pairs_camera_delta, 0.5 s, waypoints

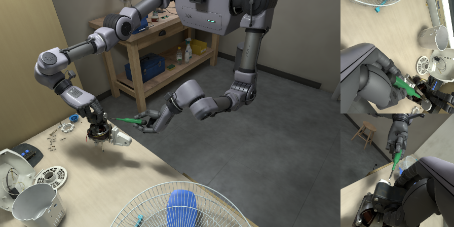R -284 14 842, 22 80 56, 89 7 -45, 37, tips 16 16 124, 22 66 125, 5 69 125, -12 43 55, -28 40 51. L -119 28 810, -93 -4 36, 1 -100 -9, 5, tips 16 -35 123, 22 -59 126, 5 -51 124, -12 -43 56, -28 -41 50. Base. Camera 797, -4 -76 -65

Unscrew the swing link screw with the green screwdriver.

R: position x=-1 y=-1 z=-3 rotation rx=-0.1 ry=+0.5 rz=+0.4 grip=-16 thumb thumb_x=+3 thumb_y=+33 thumb_z=-9 index index_x=+0 index_y=-14 index_z=-5 middle middle_x=+0 middle_y=-16 middle_z=-7 ring ring_x=+0 ring_y=-1 ring_z=+1 little little_x=+0 little_y=+0 little_z=+0 | L: position x=+0 y=-6 z=+1 rotation rx=-43.3 ry=-3.6 rz=+12.1 grip=-5 thumb thumb_x=+4 thumb_y=-25 thumb_z=-11 index index_x=-2 index_y=+23 index_z=-10 middle middle_x=+0 middle_y=+4 middle_z=-2 ring ring_x=+0 ring_y=+0 ring_z=+0 little little_x=+0 little_y=+0 little_z=+0 | base forward=+0 left=+0 turn_left=+0.0
